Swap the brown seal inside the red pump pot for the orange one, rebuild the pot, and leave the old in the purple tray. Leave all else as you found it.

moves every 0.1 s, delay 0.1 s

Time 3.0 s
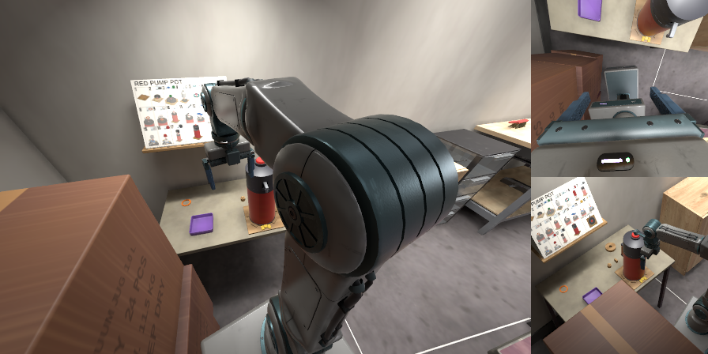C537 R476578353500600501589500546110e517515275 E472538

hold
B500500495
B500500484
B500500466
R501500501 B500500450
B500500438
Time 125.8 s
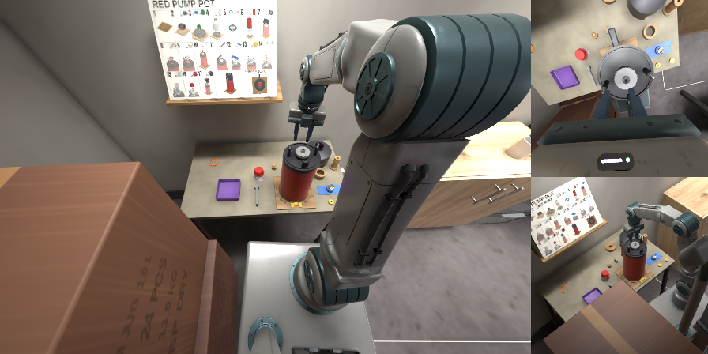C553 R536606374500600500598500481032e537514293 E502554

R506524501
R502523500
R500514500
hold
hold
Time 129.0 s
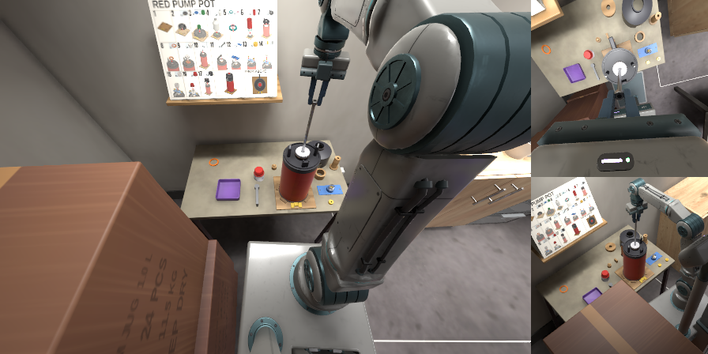C553 R538563374500600500598500480016e539512287 E502554

R507476508
R514487515
R525498526500501500500
R534505534500503500500
R539515536500503500500
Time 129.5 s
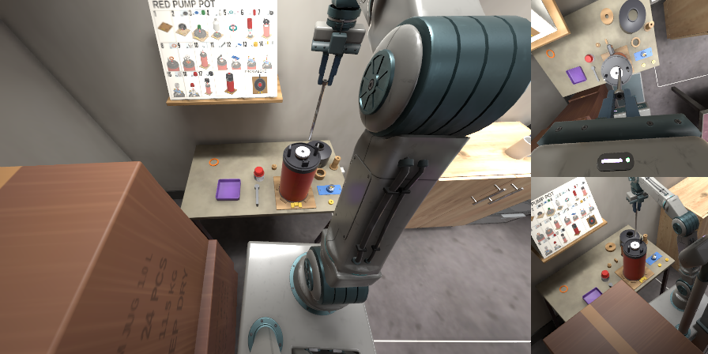C553 R547557384500600500598500479016e540515299 E502554

R540522534500503500500
R539529529501504500500
R538534525501504499500
R537538521501504499500
R535541518500504500500
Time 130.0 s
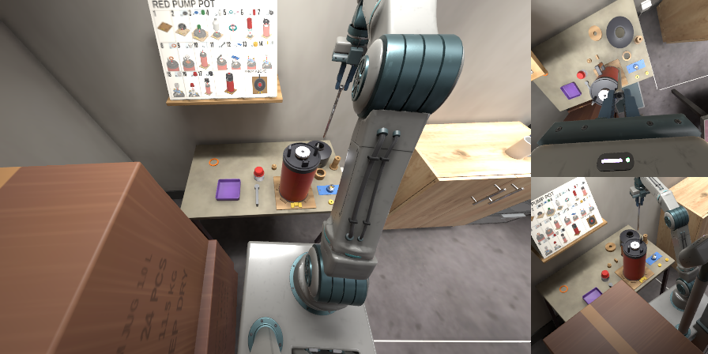C553 R568572399500600500596500472016e546523314 E502554

R535543516500505500500
R535543515500504500500
R536542514501504500500
R536541515501504500500
R537539517500504500500
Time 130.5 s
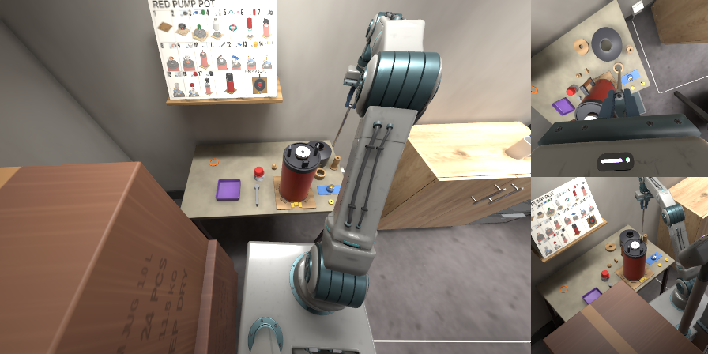C553 R586595407500600500594500465016e555532325 E502554

R537538518500503499500
R534538518
R527538515501502500500
R516534509
R505527503
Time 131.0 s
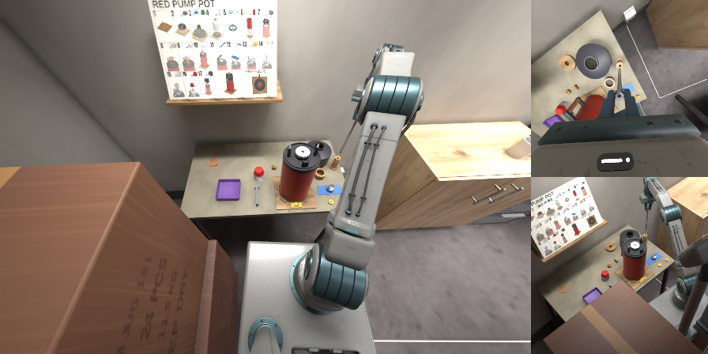C553 R602615415500600500592500461016e564546336 E502554

R500514500
hold
R500500500
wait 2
R499502499
R499504499
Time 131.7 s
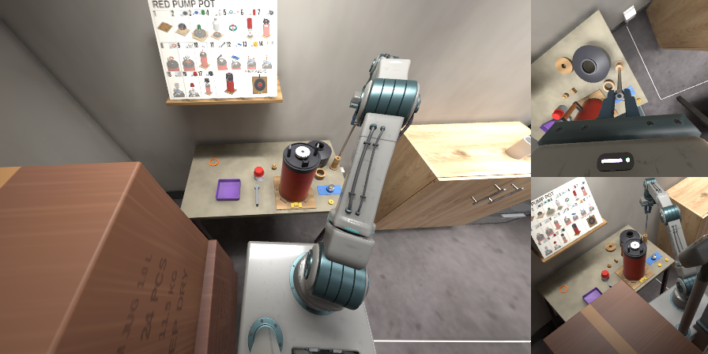C553 R602618415500600500592500461016e564546337 E502554

R499504499
R499504499
R499505499
R499505500
R500505500
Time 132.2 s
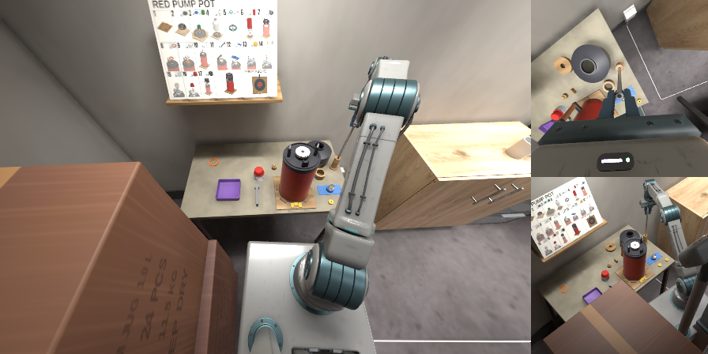C553 R601621415500600500592500461016e564546337 E502554

R500505500
R500505499
R500505500
R500504500
R500504500
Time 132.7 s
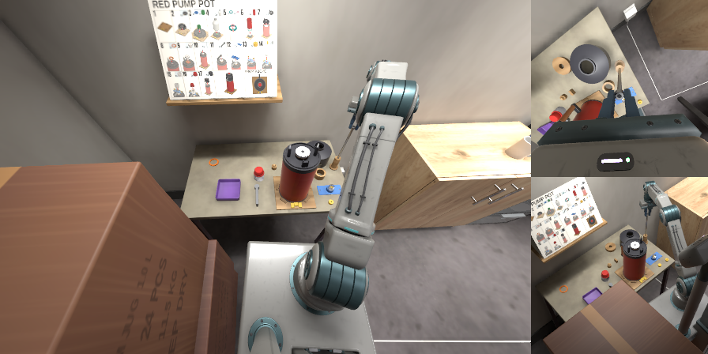C553 R601624415500600500592500461016e564547337 E502554

R500503500
hold
hold
hold
R500508500
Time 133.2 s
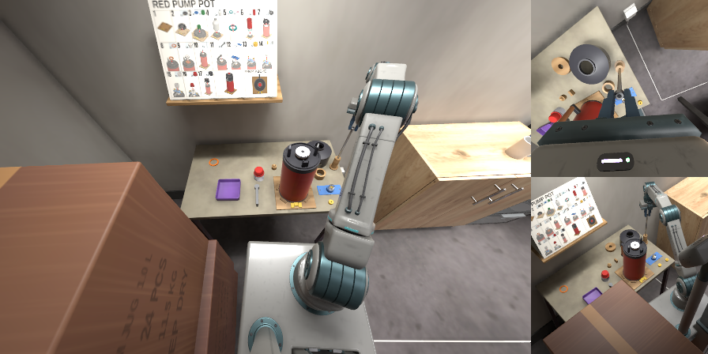C553 R601625415500600500592500461016e564547337 E502554

R500517500
R500526500
R500529499
R500525499
R500518499
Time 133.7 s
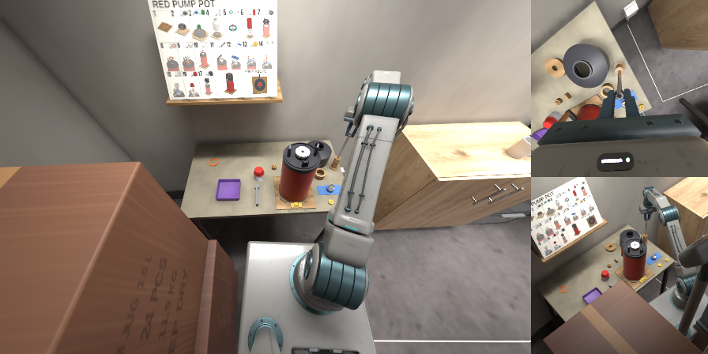C553 R601637415500600500592500461016e565550340 E502554

R500509500
hold
hold
hold
R500501500
R500503500
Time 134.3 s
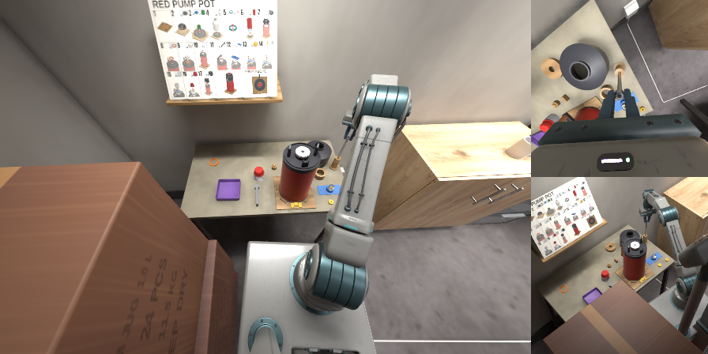C553 R601639415500600500592500461016e565551340 E502554

R500505500
R500505500
R500500500
hold
hold
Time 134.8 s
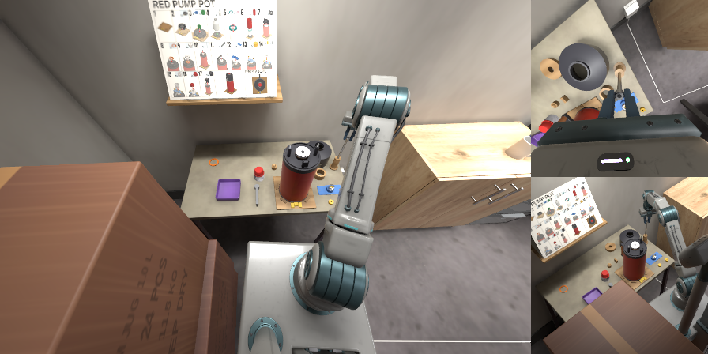C553 R601640415500600500592500461016e565552341 E502554

hold
hold
hold
R500500500500500500515
hold
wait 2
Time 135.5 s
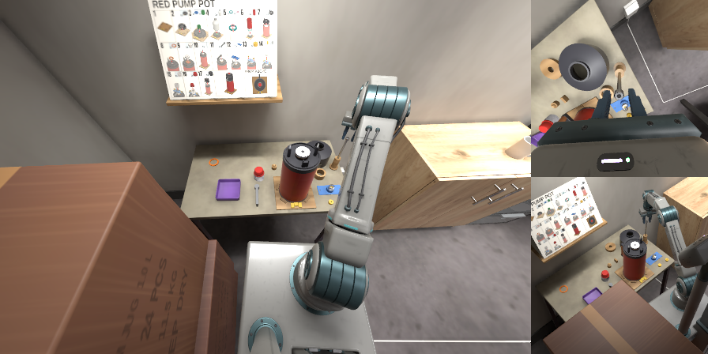C553 R601640415500600500592500461031e565552341 E502554

hold
hold
hold
hold
hold
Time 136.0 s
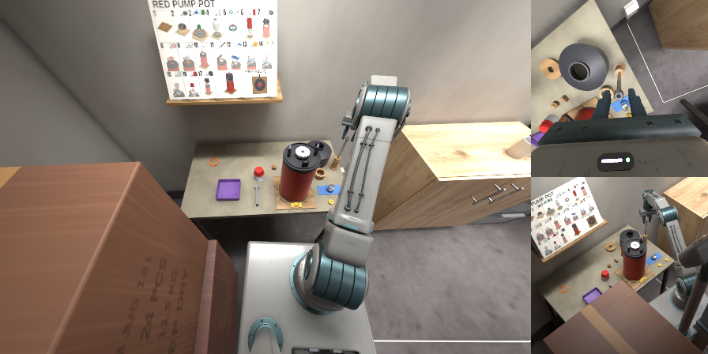C553 R601640415500600500592500461031e565552341 E502554

hold
hold
R500489499
R500478499500501500500
R496473495500504500500
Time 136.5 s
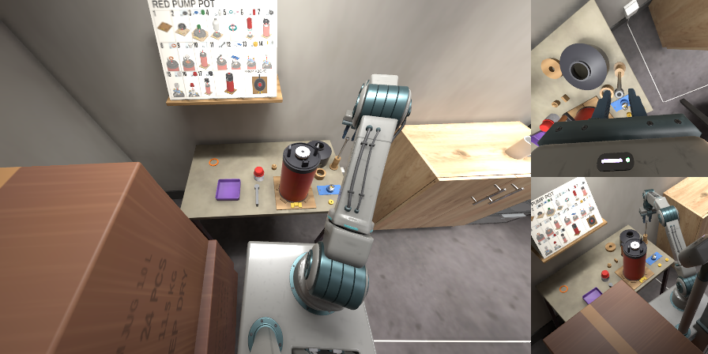C553 R601636414500600500592500461031e564550339 E502554

R490475490499510500506
R482471482499519500500
R474467475500527500512
R470466469500535499500
R469468467499540500507
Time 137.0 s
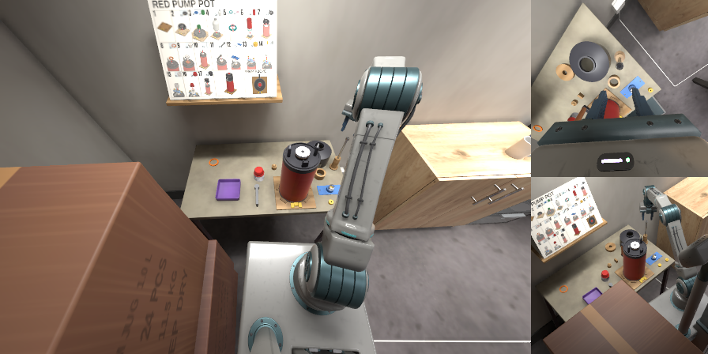C553 R591620404500600500570500429045e554535329 E502554

R468471468499544500500
R466472468499547500508
R463474468499548500500
R462477469500548500508
R460481470500548500500
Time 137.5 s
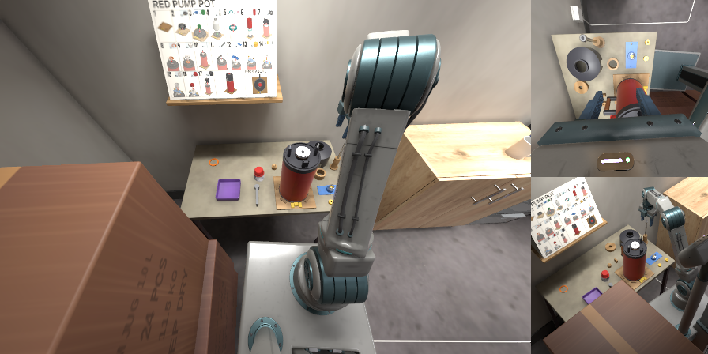C553 R573606387500600501493501400068e540521310 E502554

R456485472499547500500
R452491476499545500500
R451498480499542500500
R451507484499538500500
R453515489499532500500
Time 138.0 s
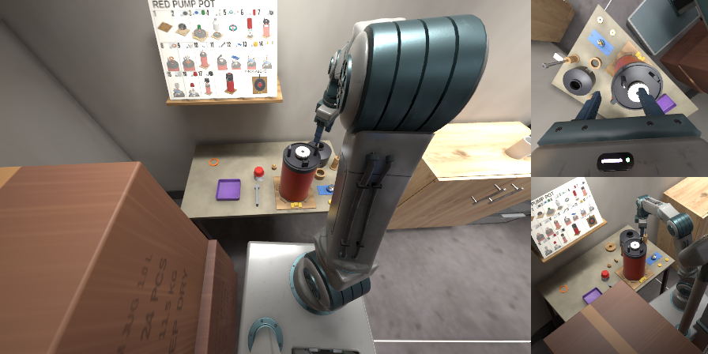C553 R548603376500600500425500434068e532514295 E502554

R466522495500522500500
R481526499500513500500
R493527500500507500500
R498524500
R500515499
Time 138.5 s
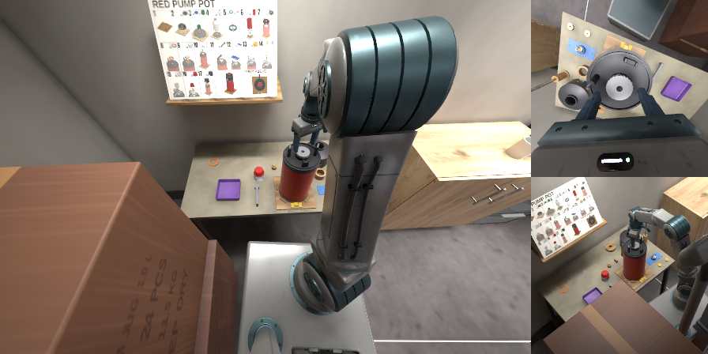C553 R538616374500600500411500454068e528516298 E502554

hold
hold
hold
R500507501
R500513501500500500478
R500511500
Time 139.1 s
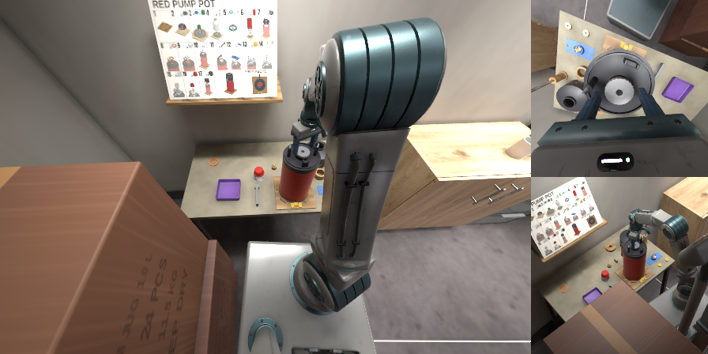C553 R538619374500600500411500454068e527517300 E502554

hold
hold
hold
hold
R500503500500476500500
R500503500500452500500
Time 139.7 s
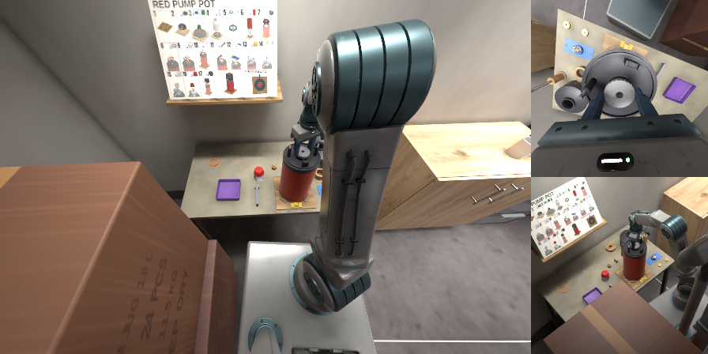C553 R538620374500600500413500451055e528517300 E502554

R500503500500441500500
R500503500499441500500
R500503500499441500500
R500503500500441501500
R500503500499441501500
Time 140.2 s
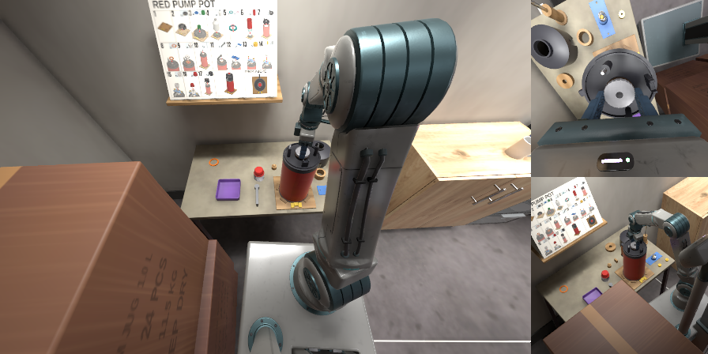C553 R538620375501600500498500400055e532516300 E502554

R500503500499440500500
R500503500500440500500
R500503500499441500500
R500503500499441500500
R500503500500441501500
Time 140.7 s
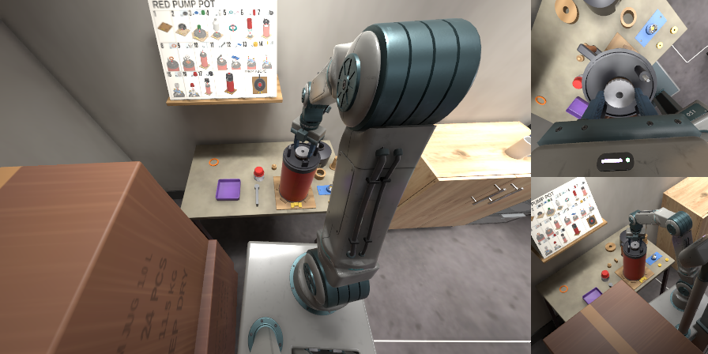C553 R538620375500600500586500449055e536516300 E502554

R500503500500440500500
R500503500500440500500
R500503500500441501500
R500503500499441501500
R500502500499441500500
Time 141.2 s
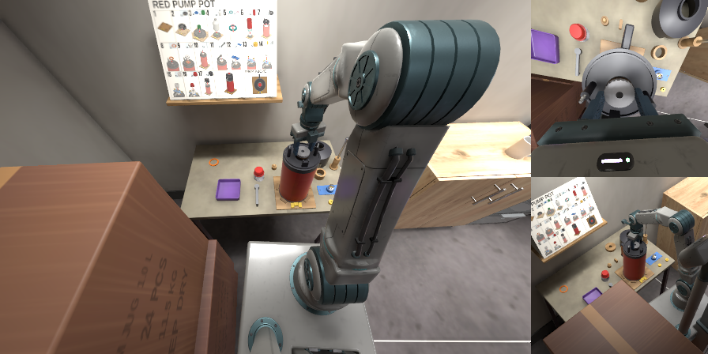C553 R538620375500600500586500551055e539516300 E502554

R500502500500441501500
R500502500500440501500
R500502500500440501500
R500502500499441500500
R500502500500441500500
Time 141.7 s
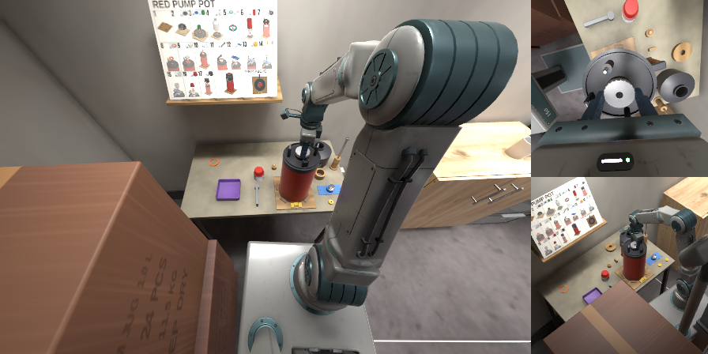C553 R538620374500600500497500600055e543516300 E502554

R500502500500441500500
R500502500500441500500
R500502500500440501500
R500502500500444501510e504501502
R500502500500464500505
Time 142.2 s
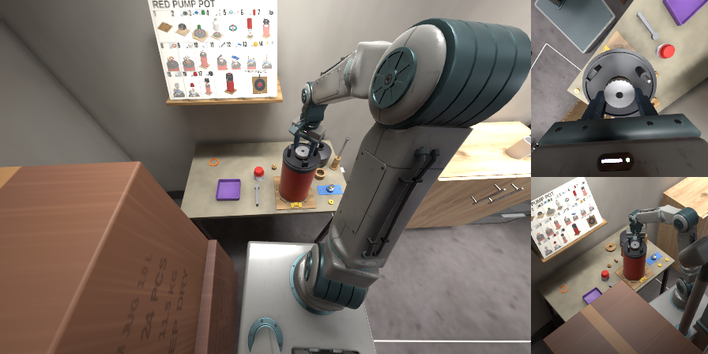C553 R538620374500600500411500546055e546516300 E502554

R499502500500486500500
hold
R500499500500504500500
R500497500500524500500
R500495500500546500500
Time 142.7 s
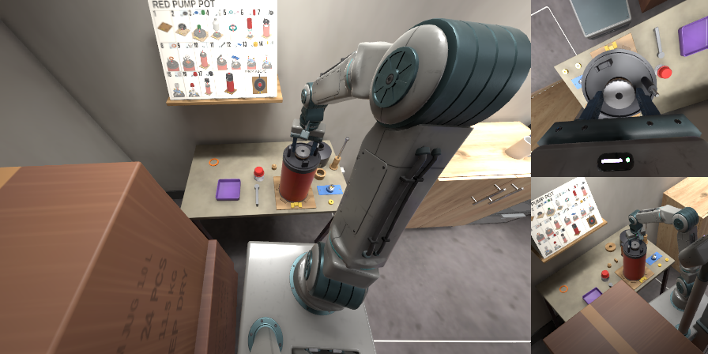C553 R538620374500600500405500532060e546516300 E502554

R501496500500558500500
R500499500500560500500
R500500500499560499500
R500500500499560499500
R500500500500560500500
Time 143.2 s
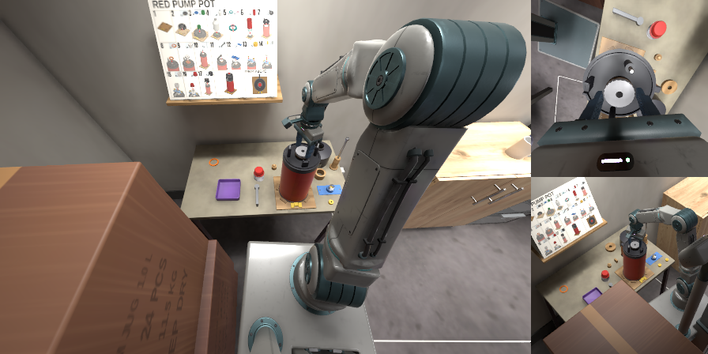C553 R538619374500600500480500598060e542516299 E502554

R500500499500560500500
R500500499500560499500
R500500500500560499500
R500500501500560500500
R500500500500560500500
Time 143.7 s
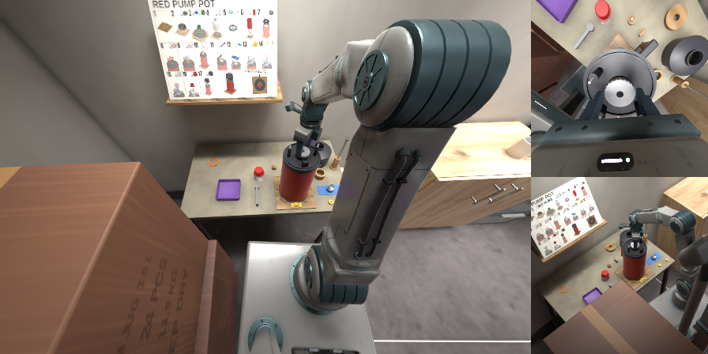C553 R538619374500600500578500563060e539516299 E502554

R500500500500560500500
R500500500500560500500
R500500500500560500500
R500500500499560500500
R500500500499560500500
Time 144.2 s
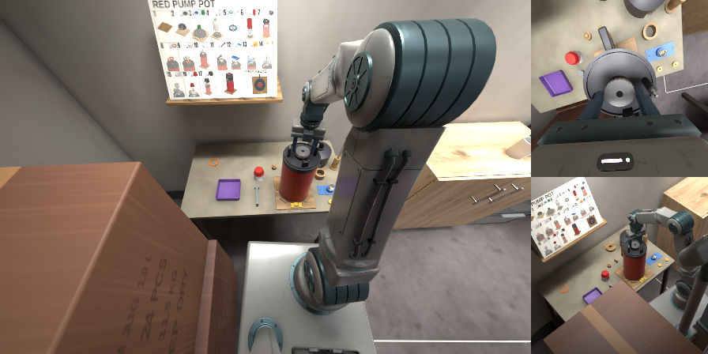C553 R538619374500600500592500460060e536516299 E502554

R500500500500560499500
R500500500500560499500
R500501500500559500500
R500503500500560500500
R500505499500560500500
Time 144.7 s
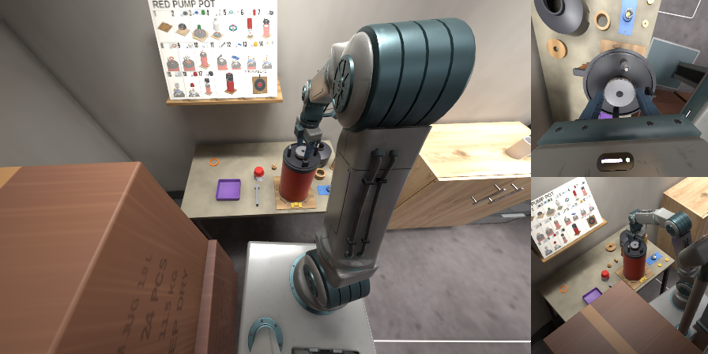C553 R538619374500600500507500400060e532516299 E502554

R500504500500560499500
R501501500500556499486
R501500500500536500500
R500500500
R500500500500502500500
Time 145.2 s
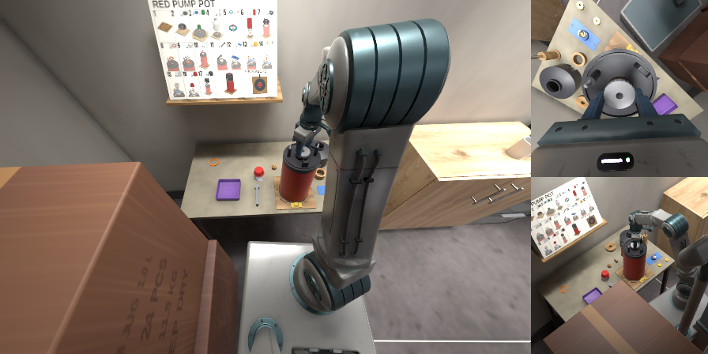C553 R538620374500600500429500430054e530516300 E502554

hold
hold
R500500500500475500500
R500500500500451500500
R500500500500441501500
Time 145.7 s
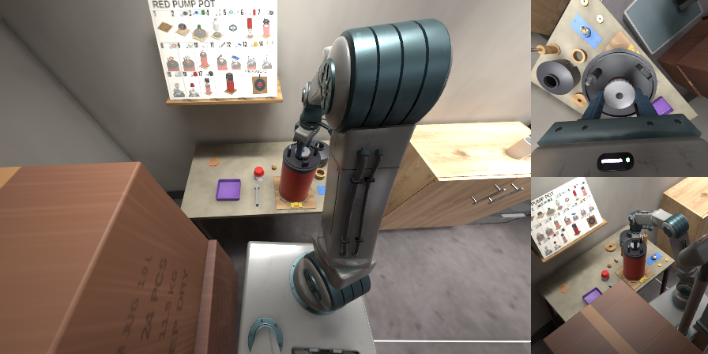C553 R538620374500600500456500410054e531516300 E502554

R500500500500440501500
R500500500500440501500
R500500500500440500500
R500500500500440500500
R500500500500440501500
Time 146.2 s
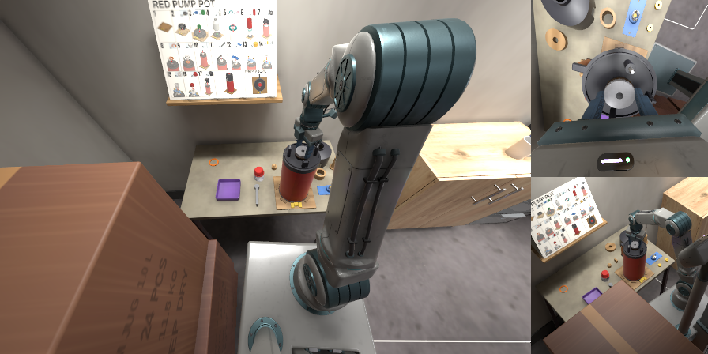C553 R538620374500600500559500419054e535516300 E502554

R500500500500440501500
R500500500500440501500
R500500500500440501500
R500500500500440501500
R500500500500440501500
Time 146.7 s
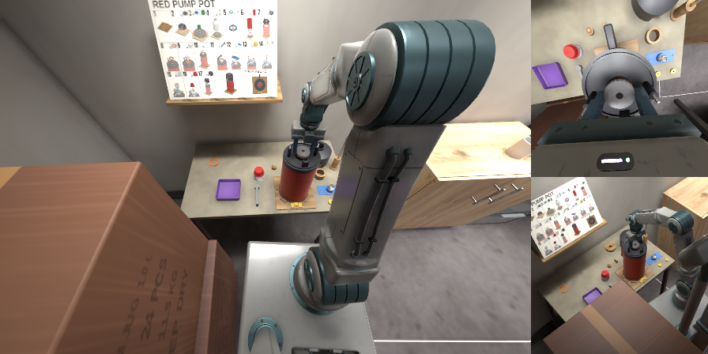C553 R538620374501600500599499515054e538516300 E502554

R500500500500440501500
R500500500500440501500
R500500500500440501500
R500500500500440501500
R500500500499440501500
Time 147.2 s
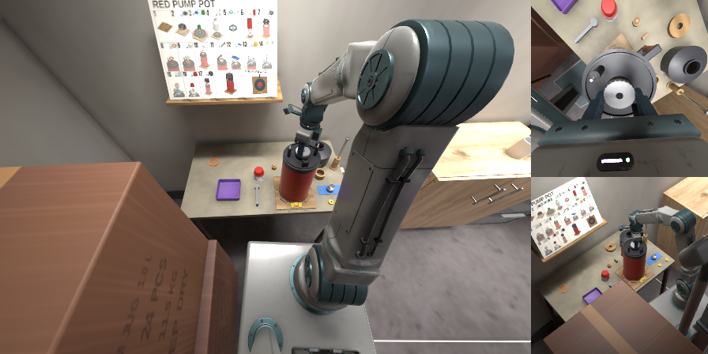C553 R538620374501600501532499595054e542516299 E502554

R500500500499440501500
R500500500499440501500
R500500500499440501500
R500500500499440500500
R500500500500439500500e503501501
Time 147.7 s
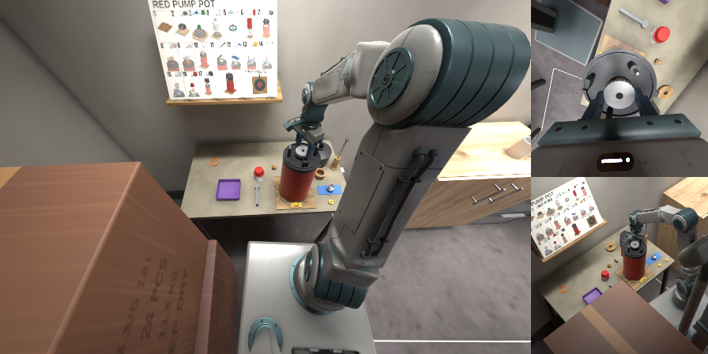C553 R538620374500600500431500572054e546516300 E502554

R500500500500443500510
R500500500500464500506
R500499500500491500500
R500497500500522500500
R500495500500546499500
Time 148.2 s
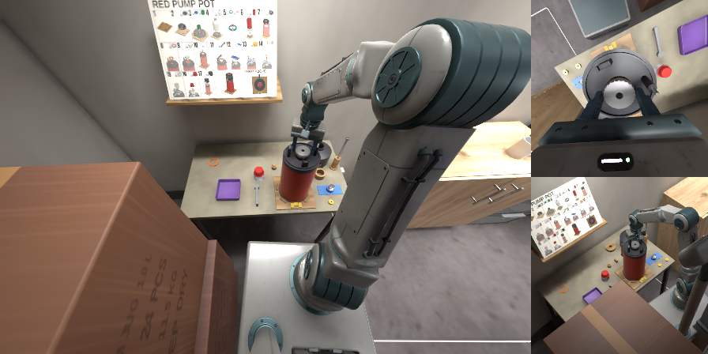C553 R538619374500600500408500539060e546516299 E502554

R500496500499558499500
R500498500499560500500
R500500500500560500500
R500500499500560499500
R500500499500560500500
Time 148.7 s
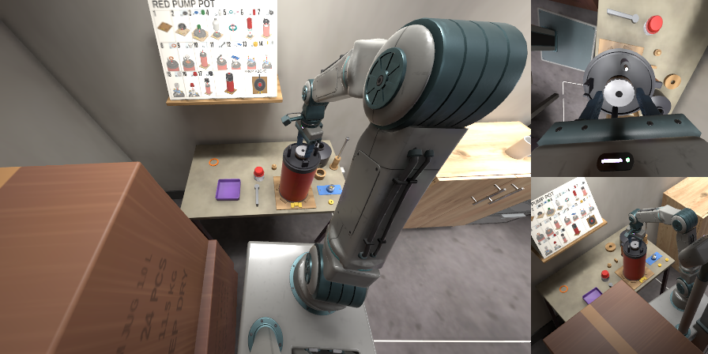C553 R538618374500600500490500600060e542516299 E502554

R500500500500560500500
R500500500500560500500
R500500500499560499500
R500500500499560499500
R500500500500560500500
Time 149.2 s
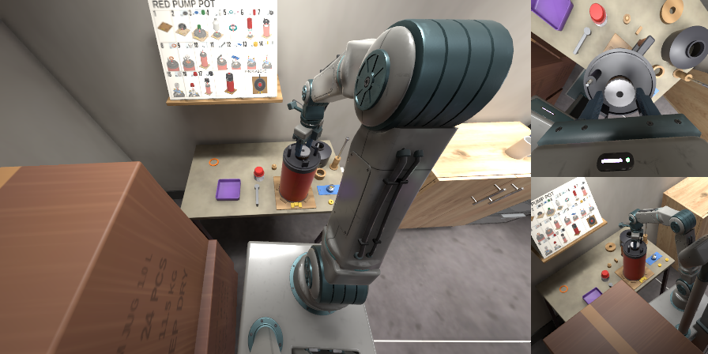C553 R538618374500600500584500554060e539516299 E502554

R500500500500560500500
R500500500500560500500
R500500500500560499500
R500500500500560499500
R500499500500560500500
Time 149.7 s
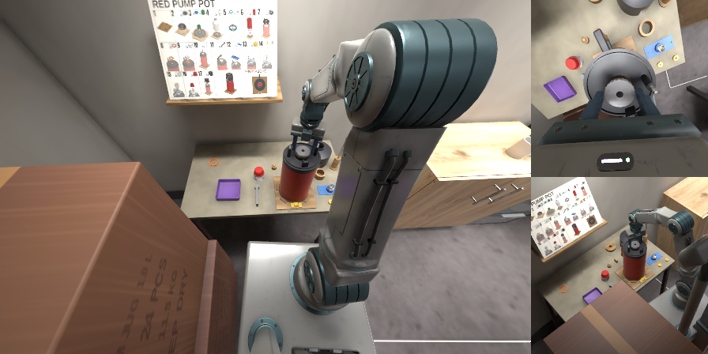C553 R538618374500600500587500451060e536515299 E502554

R501500500500560500500
R501500500500560500500
R500501500500560500500
R500503500500560500500
R500505500500560500500
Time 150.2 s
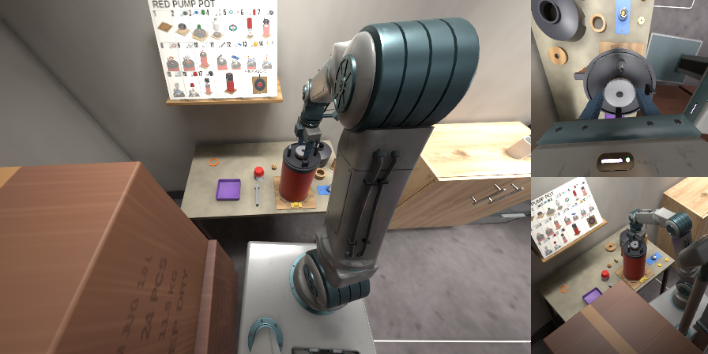C553 R538619374500600500496500400060e533516299 E502554

R500504500500560499500
R500502500500556499486
R500500500500536500500
hold
R500499500500502500500
